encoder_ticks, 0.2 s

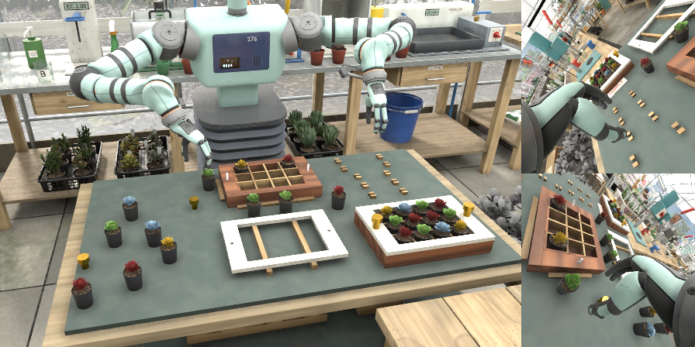R joints 52 66 -41 111 94 -70 25, 505 -197 117, 0 1 -100, 71 71 1, 58, tips 13 4 104, 18 74 105, 3 75 106. L joints 60 85 -48 120 85 -78 78, 501 299 173, 0 0 -100, -100 0 0, 50, tips 13 -8 105, 18 -71 106, 3 -70 105. Torso joints 236. Base. Camera 1616 -262 699, -85 18 -49, 21 98 0
2641,2801,1581,3310,3117,1254,2337,58,13,4,104,18,74,105,3,75,106,2728,3021,1502,3418,3019,1157,2938,50,13,-8,105,18,-71,106,3,-70,105,236,0,0,2048

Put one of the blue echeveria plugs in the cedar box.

2609,2832,1618,3213,3202,1271,2177,58,13,4,104,18,74,105,3,75,106,2729,3020,1501,3419,3019,1156,2939,50,13,-8,105,18,-71,106,3,-70,105,236,0,0,2048
